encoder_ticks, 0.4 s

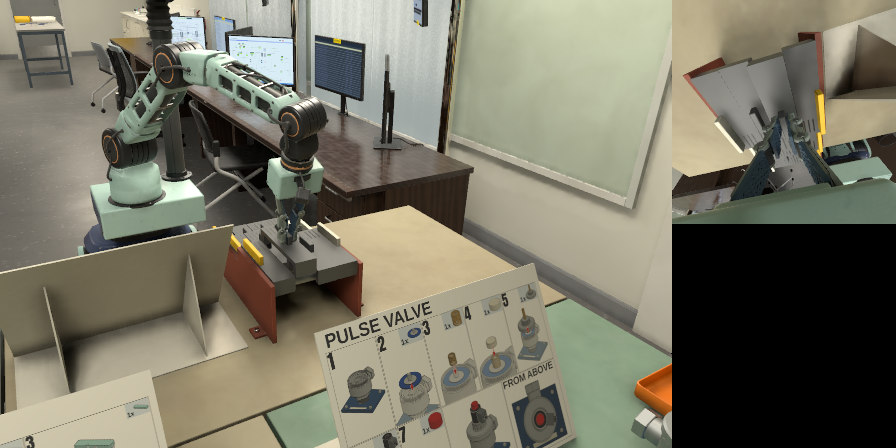R joints -19 44 4 61 5 91 21, 525 226 1049, -31 1 -95, 0 -100 -1, 12. Torso joints 365. Base. Camera 1488 -197 1557, -79 44 -42, 48 87 2
1830,2550,2089,2743,2100,3086,2290,12,365,0,0,2048

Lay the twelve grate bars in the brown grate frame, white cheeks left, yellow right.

1831,2562,2089,2768,2100,3051,2288,0,365,0,0,2048
